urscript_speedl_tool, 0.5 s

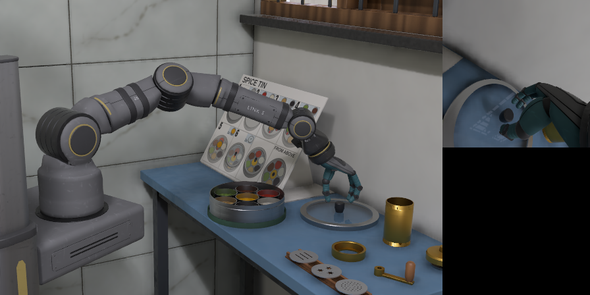R 292 536 1502, 0 100 0, 99 0 12, 42, tips 13 12 105, 20 66 105, 5 67 105. Base. Camera 1384, 0 27 96, 100 -1 0

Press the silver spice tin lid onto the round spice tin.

speedl(in_tool([0.000, 0.001, 0.022, -0.02, 0.00, 0.00]), a=5)
rq_move(196)
set_thumb([0.000, 0.010, 0.000])
set_index([0.000, -0.014, 0.001])
set_middle([0.000, -0.014, 0.001])
set_base([0.000, 0.000, 0.000])
